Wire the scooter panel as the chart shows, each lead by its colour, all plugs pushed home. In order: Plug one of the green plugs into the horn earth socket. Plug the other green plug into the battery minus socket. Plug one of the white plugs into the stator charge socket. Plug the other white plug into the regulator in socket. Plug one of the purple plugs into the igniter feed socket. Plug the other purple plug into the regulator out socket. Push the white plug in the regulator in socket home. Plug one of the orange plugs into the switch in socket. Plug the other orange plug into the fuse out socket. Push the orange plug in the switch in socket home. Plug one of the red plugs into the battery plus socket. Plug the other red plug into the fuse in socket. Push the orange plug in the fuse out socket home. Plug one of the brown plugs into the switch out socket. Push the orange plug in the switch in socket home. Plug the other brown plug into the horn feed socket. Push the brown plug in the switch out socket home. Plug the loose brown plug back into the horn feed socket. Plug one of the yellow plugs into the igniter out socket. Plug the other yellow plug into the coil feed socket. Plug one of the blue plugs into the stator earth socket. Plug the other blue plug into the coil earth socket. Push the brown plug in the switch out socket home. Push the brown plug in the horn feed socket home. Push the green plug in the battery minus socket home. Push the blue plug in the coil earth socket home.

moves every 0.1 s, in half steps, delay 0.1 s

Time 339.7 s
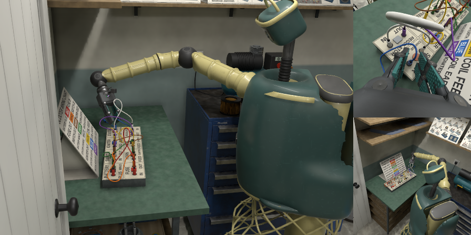C523 R421680673539577450421500438026e514610727

R468442541530502524500
R465450552531510523500
R465460564534520523500
R466478574537524523500e525456506
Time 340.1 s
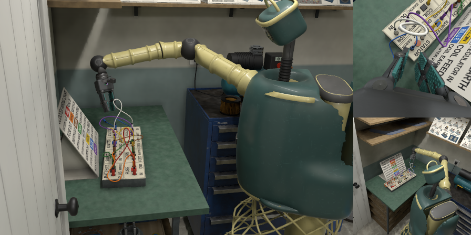C523 R414669684523592468418500442026e518597726

R468498578537526523500e521468507
R471524575533522518500e513484504
R473546567527514513500
R478564554520508508500
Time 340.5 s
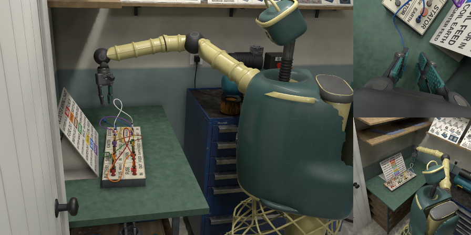C523 R407670700506599489410500457026e520594727

R482570544513502507500
R487568533511500506500
R490556524509500506500
R493538513506500503500e494518503
